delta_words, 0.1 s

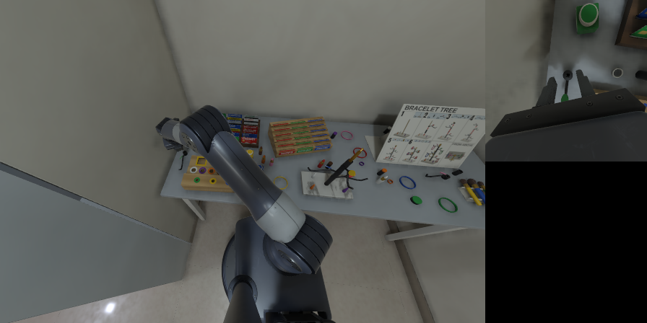R -318 683 522, -10 95 29, 94 0 34, 41. Base. Camera 742, 0 84 54, 100 0 0

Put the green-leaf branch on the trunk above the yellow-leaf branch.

R down 21 away 1 tipaway 0
